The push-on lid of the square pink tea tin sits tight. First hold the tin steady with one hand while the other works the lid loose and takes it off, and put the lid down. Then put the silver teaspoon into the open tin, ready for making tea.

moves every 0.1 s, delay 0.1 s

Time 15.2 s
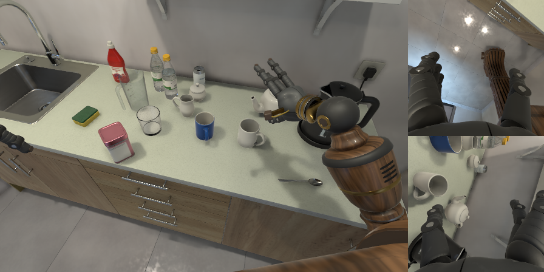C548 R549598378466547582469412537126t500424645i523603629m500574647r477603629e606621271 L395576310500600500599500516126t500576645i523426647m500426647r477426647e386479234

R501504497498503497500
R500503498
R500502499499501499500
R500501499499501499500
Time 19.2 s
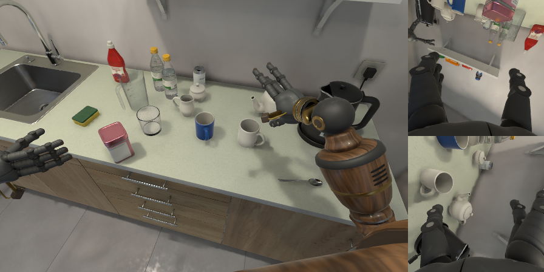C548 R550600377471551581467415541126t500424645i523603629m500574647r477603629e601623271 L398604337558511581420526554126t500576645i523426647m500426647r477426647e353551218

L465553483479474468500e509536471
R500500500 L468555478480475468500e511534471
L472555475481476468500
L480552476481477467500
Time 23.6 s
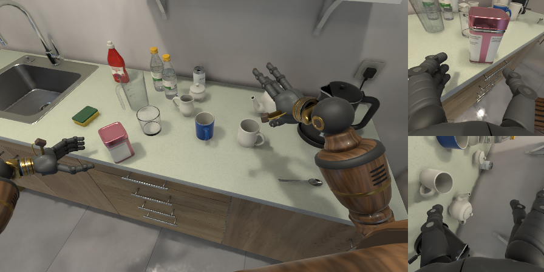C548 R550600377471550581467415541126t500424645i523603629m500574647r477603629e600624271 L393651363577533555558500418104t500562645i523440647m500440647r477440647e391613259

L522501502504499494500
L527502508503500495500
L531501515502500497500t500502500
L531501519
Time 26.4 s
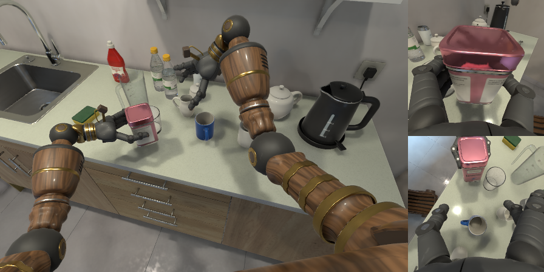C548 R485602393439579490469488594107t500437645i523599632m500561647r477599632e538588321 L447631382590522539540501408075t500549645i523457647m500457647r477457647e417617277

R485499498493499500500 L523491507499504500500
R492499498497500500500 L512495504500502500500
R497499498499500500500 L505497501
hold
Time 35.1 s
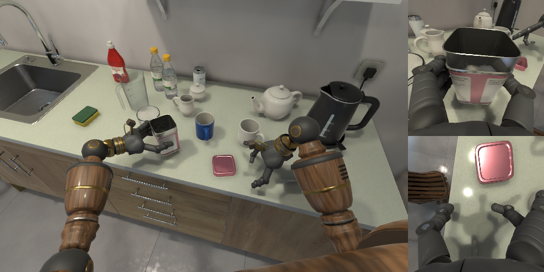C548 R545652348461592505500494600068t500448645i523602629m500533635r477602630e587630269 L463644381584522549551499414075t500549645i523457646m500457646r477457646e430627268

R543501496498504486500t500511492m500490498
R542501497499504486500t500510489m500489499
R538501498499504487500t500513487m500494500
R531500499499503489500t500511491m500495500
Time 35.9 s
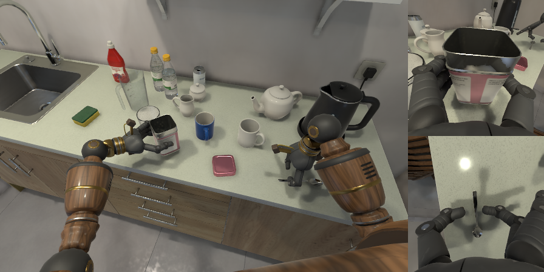C548 R573653347491599505509496599028t500473629i523602629m500518631r477602630e603624267 L463644381584522549551499414075t500549645i523457646m500457646r477457646e430626268

Rt500506500
Rt500505500
Rt500501499m500497498r500501499
R500504500t500502500m500500499
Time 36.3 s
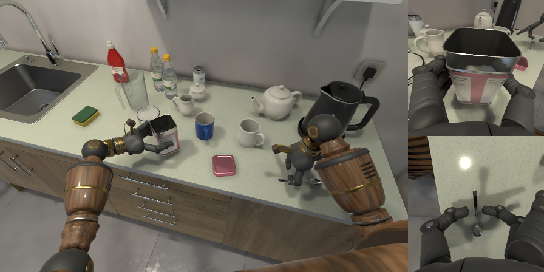C548 R573653347491600505509496600021t500479629i523602629m500518631r477602630e603624267 L463644381584522549551499414075t500549645i523457646m500457646r477457646e430627268

R499510499t500501499i500499501m500496498
R499518499500501500500t500501500i500501500m500501501r500502498
R499523499
R499522498
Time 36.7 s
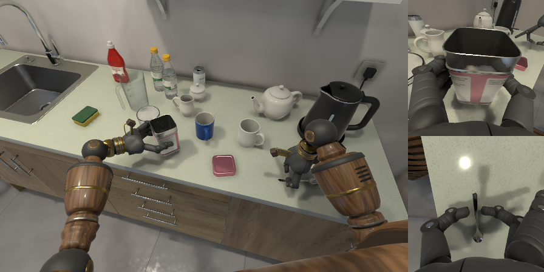C548 R573659347491600505510496599019t500480629i523603629m500516630r477601631e601625265 L463644381584522549551499414075t500549645i523457646m500457646r477457646e430627268

R500518499
R500512499m500501500
R500508499
hold
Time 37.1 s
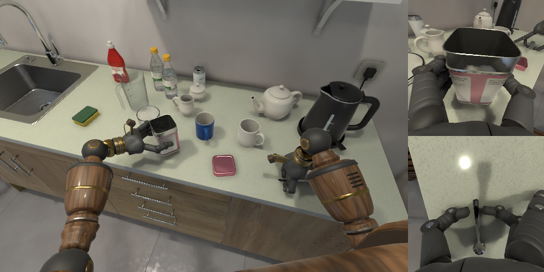C548 R573666347491600505510496599020t500480628i523602630m500518631r477601631e598627263 L463644381584522549551499414075t500549645i523457646m500457646r477457646e430627268

hold
R500504500500501500500t500500502
hold
Rm500500501
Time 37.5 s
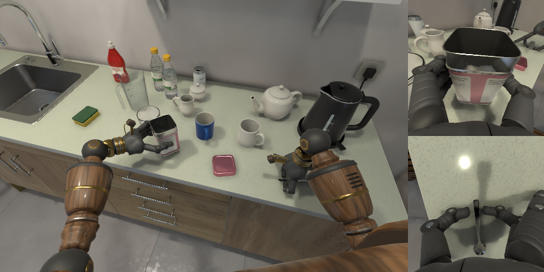C548 R573666347492600505510496599019t500481627i523602630m500518630r477601631e598628263 L463644381584522549551499414075t500549645i523457646m500457646r477457646e430627268

Rt500499503
Rt500503502m500497501r500502498
Rm500496501
Rt500504501m500495500
Rm500495500r500502498
R501504500t500502501m500495500
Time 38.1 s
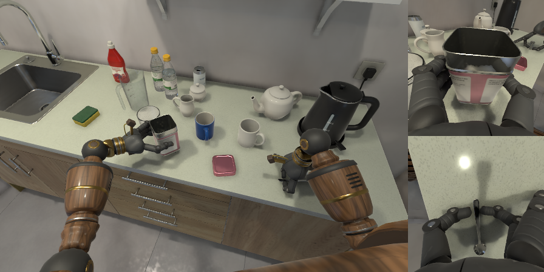C548 R573666347492600505510496599013t500483628i523602630m500515630r477601631e598628263 L463644381584522549551499414075t500549645i523457646m500457646r477457646e430627268

Rt500502501
Rt500497502m500496501
Rm500496501
Rm500496501
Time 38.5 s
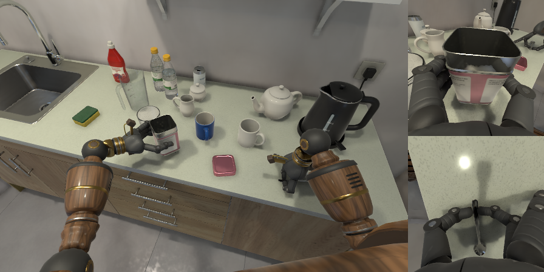C548 R573666347492600505510496599006t500485627i523602630m500510630r477600631e598628263 L463644381584522549551499414075t500549645i523457646m500457646r477457646e430627268

Rm500496501
Rt500506498i500499500m500491495r500501499
Rt500513494i500497503m500483487r500498502
Rt500518489i500494505m500476479r500495504
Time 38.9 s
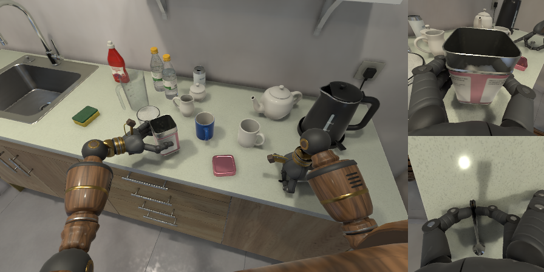C548 R573666347492600505510496599004t500484628i523601631m500506630r477600631e598628263 L463644381584522549551499414075t500549645i523457646m500457646r477457646e430627268

Ri500494505r500493505
Rt500518489i500493505m500474478r500492506
Ri500494504
Ri500496503
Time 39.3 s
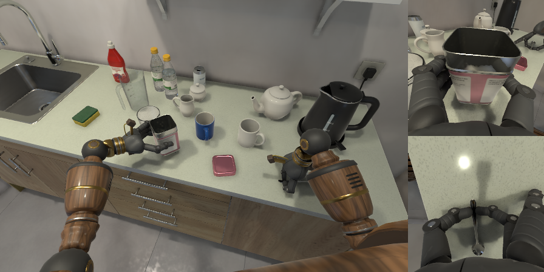C548 R573666347492600505510495599004t500485628i523594637m500507630r477597634e598628263 L463644381584522549551499414075t500549645i523457646m500457646r477457646e430627268

Rt500518489i500494504m500474478
hold
R501504499i500497502r500493505
hold
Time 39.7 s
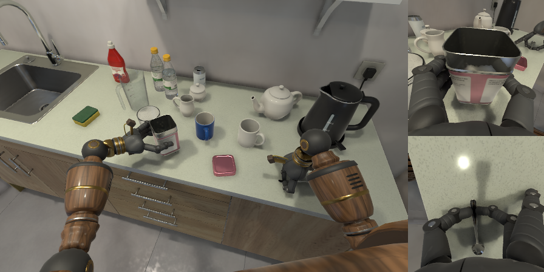C548 R573666347492599506510495599004t500485628i523591639m500507630r477596635e598628263 L463644381584522549551499414075t500549645i523457646m500457646r477457646e430627268

R500502499i500497502
R500500499
R500495499
R501489499t500518487r500493505
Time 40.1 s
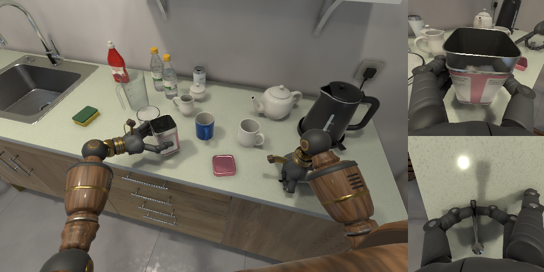C548 R573666347492599506510495599004t500485629i523590639m500507630r477594636e598628262 L463644381584522549551499414075t500549645i523457646m500457646r477457646e430627268

R500482499
R500477499t500520485m500482488
R500476500t500518488m500484492r500500499
R500480500m500484492r500502499
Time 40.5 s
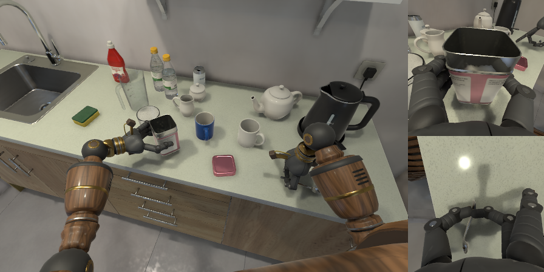C548 R573657347492600505510496599000t500486630i523588641m500500625r477588641e601625266 L463644381584522549551499414075t500549645i523457646m500457646r477457646e430627268

R500488499t500518488m500482488r500501499
R500495499t500518487m500481486r500497501
Rt500519487m500480486r500497501
Rt500519486m500480485r500496502
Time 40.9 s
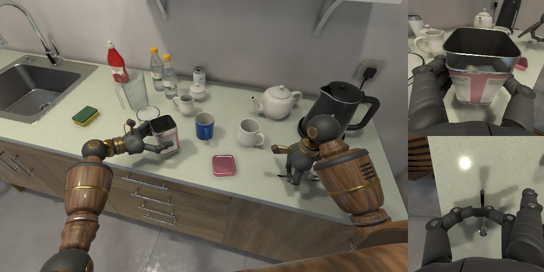C548 R573653346492600505511496599000t500488630i523588641m500500626r477587641e602624267 L463644381584522549551499414075t500549645i523457646m500457646r477457646e430627268

Rt500519485m500479484r500494503
Rt500518487i500501499m500481486r500496502
Rt500508493i500506496m500494495r500506497
Rt500496499i500512491m500511502r500516490
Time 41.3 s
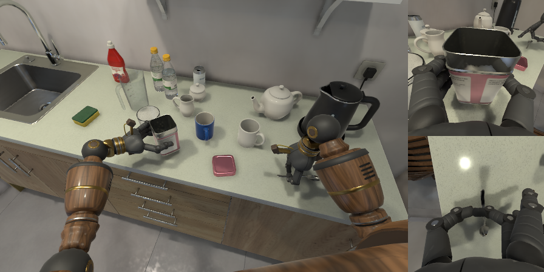C548 R573653347492600505511496599000t500488630i523588640m500500627r477582643e602624267 L463644381584522549551499414075t500549645i523457646m500457646r477457646e430627268

Rt500491499i500512490m500519504r500516490
Ri500508493r500512491
Ri500507494r500508493
Rt500497500i500506495m500504501
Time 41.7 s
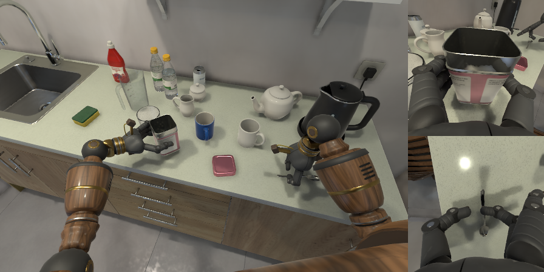C548 R573653347492600505511496599018t500481629i523597634m500517630r477599632e602624267 L463644381584522549551499414075t500549645i523457646m500457646r477457646e430627268

Rt500499500i500504496m500501500
Ri500502498
Rt500501500m500499500
hold
hold
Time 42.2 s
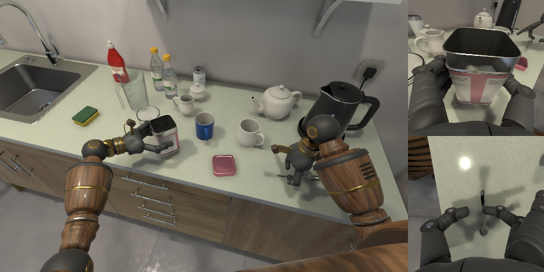C548 R573653347492600505511496599021t500480629i523602629m500518631r477603629e602624267 L463644381584522549551499414075t500549645i523457646m500457646r477457646e430627268

R500503502
R500509505
R500516508
R500521509
